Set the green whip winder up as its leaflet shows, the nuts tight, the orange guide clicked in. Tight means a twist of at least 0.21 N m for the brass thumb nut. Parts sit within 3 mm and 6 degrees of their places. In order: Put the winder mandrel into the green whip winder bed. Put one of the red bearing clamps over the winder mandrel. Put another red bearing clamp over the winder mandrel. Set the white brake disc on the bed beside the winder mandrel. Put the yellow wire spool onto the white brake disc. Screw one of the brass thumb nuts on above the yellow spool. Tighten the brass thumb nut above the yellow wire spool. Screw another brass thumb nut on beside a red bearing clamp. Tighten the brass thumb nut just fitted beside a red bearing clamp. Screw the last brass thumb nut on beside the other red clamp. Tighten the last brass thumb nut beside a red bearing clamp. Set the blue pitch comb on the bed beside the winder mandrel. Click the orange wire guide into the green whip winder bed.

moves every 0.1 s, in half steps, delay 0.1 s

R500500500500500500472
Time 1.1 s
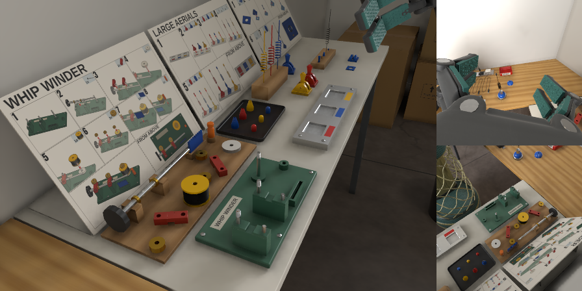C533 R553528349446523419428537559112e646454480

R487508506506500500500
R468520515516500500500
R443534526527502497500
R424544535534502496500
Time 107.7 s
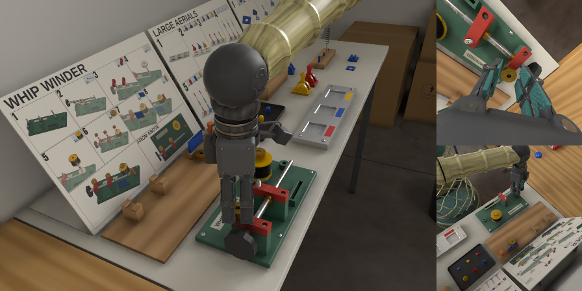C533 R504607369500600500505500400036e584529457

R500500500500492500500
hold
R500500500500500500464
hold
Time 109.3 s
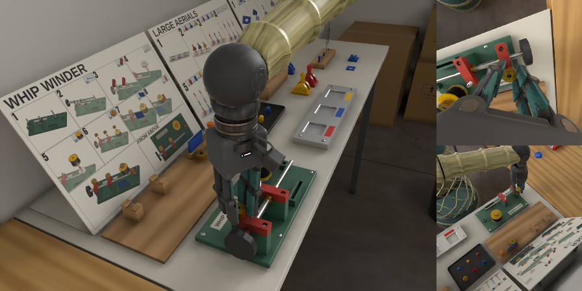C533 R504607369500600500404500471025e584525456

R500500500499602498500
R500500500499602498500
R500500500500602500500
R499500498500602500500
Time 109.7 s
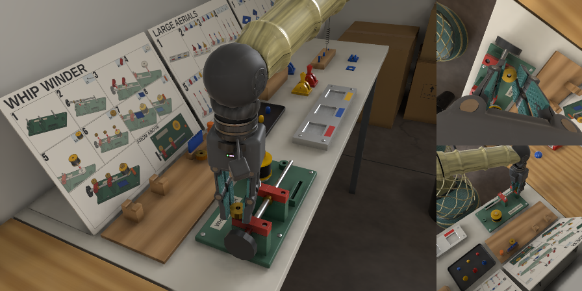C533 R504607369500600500411500545025e584522455

R499500498500602500500
R500500500499606498500
R500500500499608498500
R500500500500606500500
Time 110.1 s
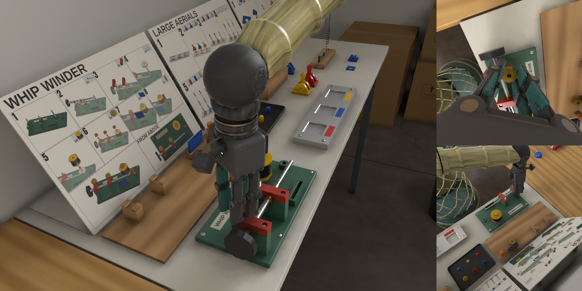C533 R504607369500600500469500595025e584517453

R500500500500606500500
R500500500500606500500
R500500500500608500500
R500500500499608498500
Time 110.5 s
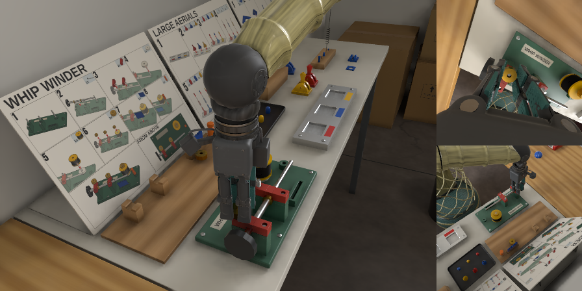C533 R504607369500600501546500589025e584512451

R500500500499606498500
R500500500500606500500
R500500500500608500500
R500500500500608500500e502476485
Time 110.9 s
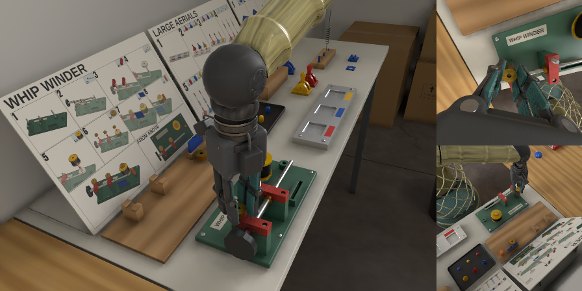C533 R504607369500600500596500530025e584506448

R500500500500606500500
R500500500500598500500
R500500500500562500500
R500500500500524500500
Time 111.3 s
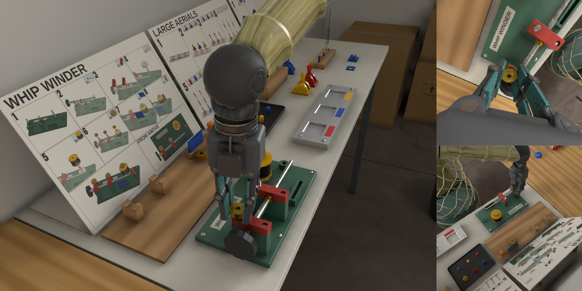C533 R504607369500600500594500465025e585501445

hold
hold
R500500500500498500511
hold
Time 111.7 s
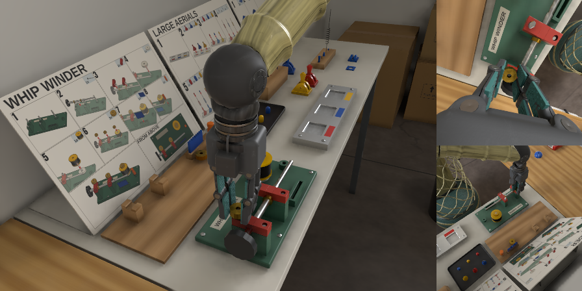C533 R504607369500600500593500463031e585501444

hold
hold
R500500500500494500500
R500500500500456500500
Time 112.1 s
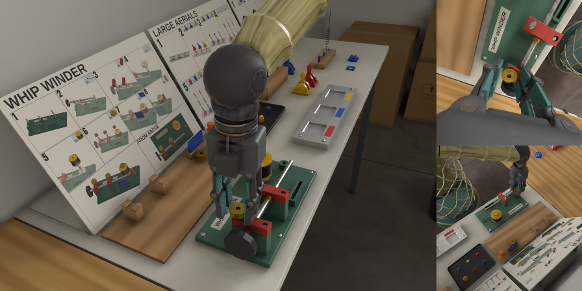C533 R504607369500600500594500465036e585501445

R500500500500416500500
R500500500500398500500
R499498498501394502500
R500500497501392502500
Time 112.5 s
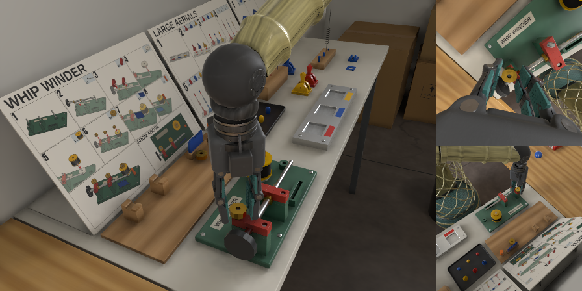C533 R504607369500600500594500533036e584507448

R502500499500392500500
R501502502500394500500
R500500500501394502500
R500500497501394502500
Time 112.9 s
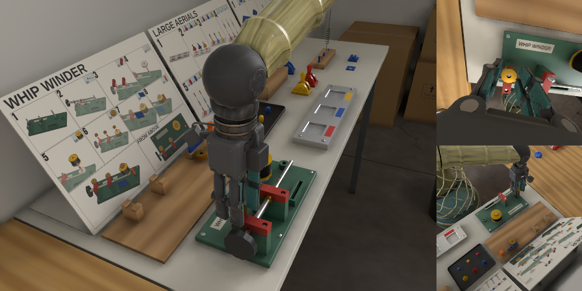C533 R504607369500600500542500591036e584513451

R500500497500394500500
R500500500500394500500
R501500502500394500500
R501500502501394502500
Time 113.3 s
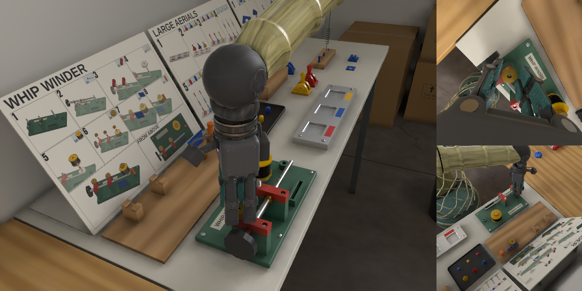C533 R504607369500600500465500594036e584518453

R500498500501396502500
R500500500500398500500
R499500498500398500500
R500500500500398500500
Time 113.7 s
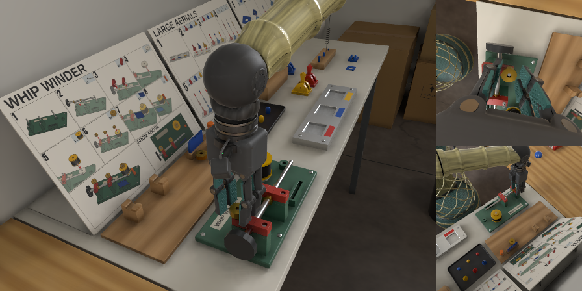C533 R504607369500600500410500543036e584522455

R502500499501398502500
R502500499501400502500
R500500500500400500500e498522504
R500500500500398500500
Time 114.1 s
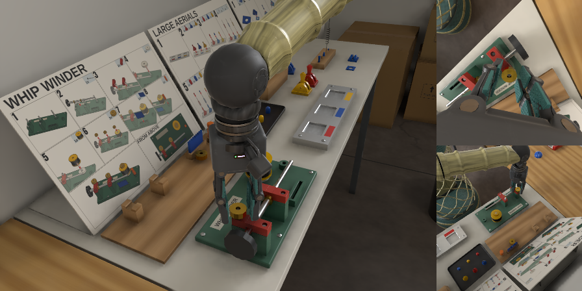C533 R504607369500600500405500470036e584525456

R500500500501398502500
R500500500501398502500
R500500500500398500500
R500500500500398500500
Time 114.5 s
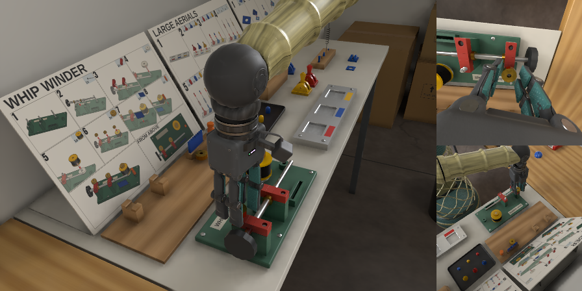C533 R504607369500600499452500412036e584528457

R500500500501398502500
R502498499501414502500
R502500499500454500500
R500500500500486500500
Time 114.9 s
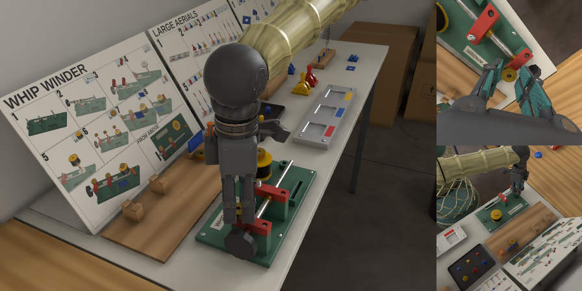C533 R504607369500600499508499400036e584530457

hold
hold
R502500499500500500464
hold
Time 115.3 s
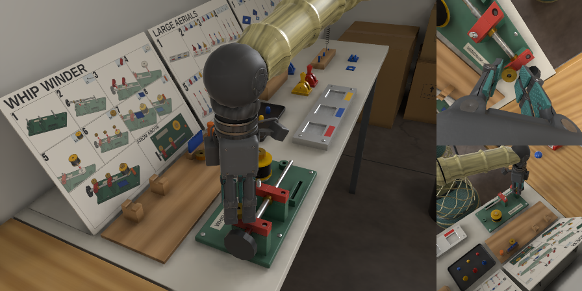C533 R504607369500600500509500400031e584530457

R500500500
hold
R499500498500516500500
R499500498500556500500e500502500
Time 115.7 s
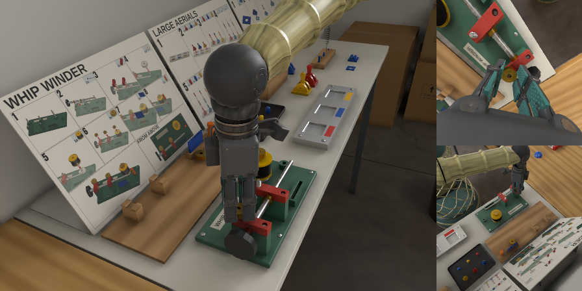C533 R504607369500600500504500400027e584529457

R499500498500588500500
R500500500499600498500
R500500500499602498500
R500500500499602498500
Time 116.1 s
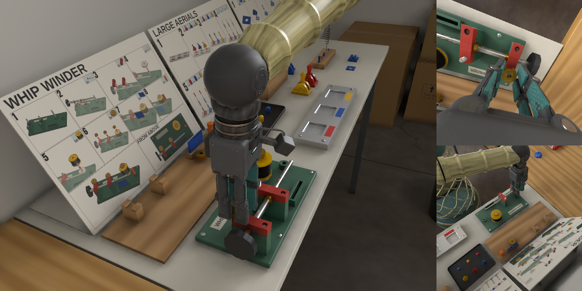C533 R504607369500600500439500420027e584528457

R500500500500602500500
R500500500500602500500
R500500500499602498500
R500500500499602498500
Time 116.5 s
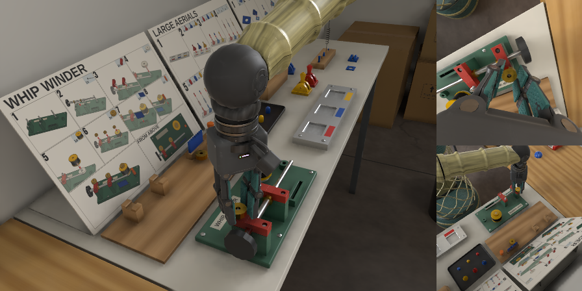C533 R504607369500600500401500484027e584525456

R500500500500602500500
R500500500500602500500
R500500500499602498500
R500500500499602498500e500492497
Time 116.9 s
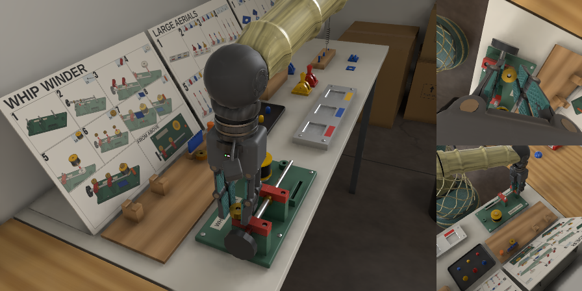C533 R504607369500600500417500556027e584521455

R500500500499602498500
R500500500499602498500
R500500500499604498500
R500500500499606498500
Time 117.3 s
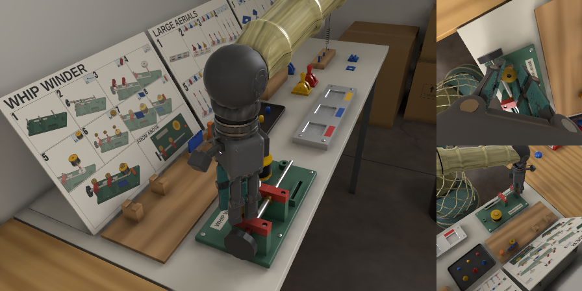C533 R504607369500600500480500598027e584518453

R500500500499608498500
R500500500499608498500
R500500500500606500500
R500500500500606500500
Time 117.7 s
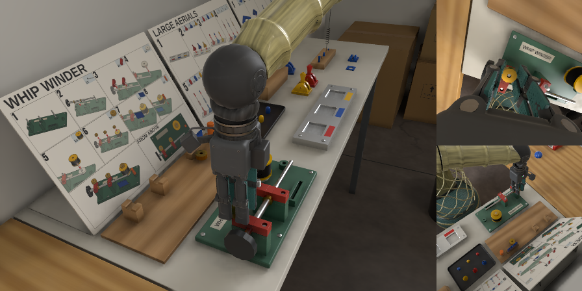C533 R504607369500600500556500583027e584513451

R500500500500606500500
R500500500500608500500
R500500500500608500500
R500500500500606500500
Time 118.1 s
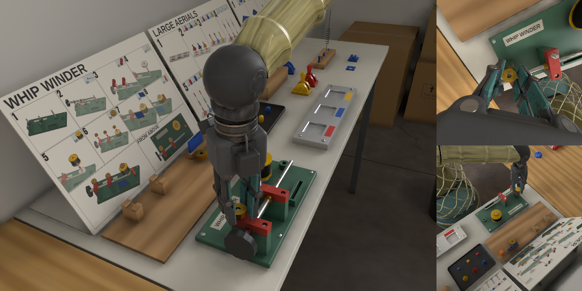C533 R504607369500600500598500518027e584506448

R500500500500606500500
R499500498500580500500
R499500498500536500500
R499500498500508500500
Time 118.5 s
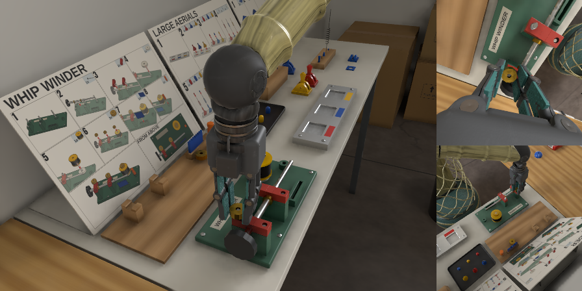C533 R504607369500600500593500463027e585501444

hold
R500500500500500500510
R500500500500500500509
hold
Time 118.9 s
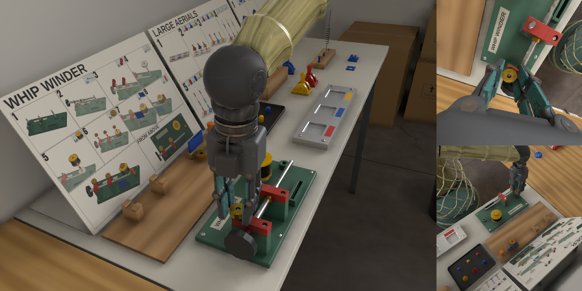C533 R504607369500600500593500463037e585501444

hold
R500500500500498500500
R500500500500472500500
R500500500500430500500
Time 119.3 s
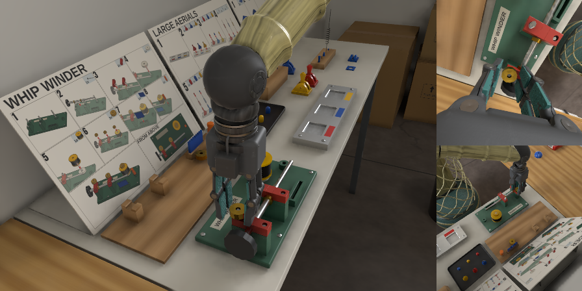C533 R504607369500600500595500470036e585502445

R500500500500404500500
R500500500500394500500
R500500497500394500500
R499498498501396502500
